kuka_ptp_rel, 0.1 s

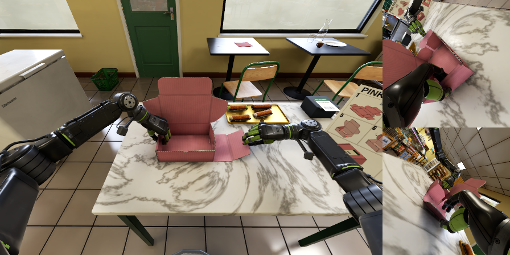R joints 47 41 -38 54 130 -85 -109, 535 -239 52, 22 62 -76, -16 79 60, 25, tips 15 27 124, 24 67 125, 6 67 125, -10 40 66, -21 39 60. L joints 67 36 -67 78 93 -72 -62, 543 142 50, 15 8 -99, 6 99 9, 7, tips 15 -38 124, 23 -64 124, 6 -58 125, -10 -43 56, -22 -42 51. Torso joints 375. Base. Camera 105 0 548, 72 1 -69, 1 -100 0

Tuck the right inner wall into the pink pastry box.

R: PTP_REL {A1 1.19, A2 -1.53, A3 -0.37, A4 -2.53, A5 -0.66, A6 -0.94, A7 -0.94}
R: GRIP(17.3)
R: SET_thumb({thumb_x 0.0, thumb_y 1.5, thumb_z 0.0})
R: SET_index({index_x 0.0, index_y -2.0, index_z 0.0})
R: SET_middle({middle_x 0.0, middle_y -2.0, middle_z 0.0})
L: PTP_REL {A1 0.00, A2 0.07, A3 0.00, A4 0.16, A5 -0.02, A6 0.02, A7 0.09}
L: GRIP(0.0)
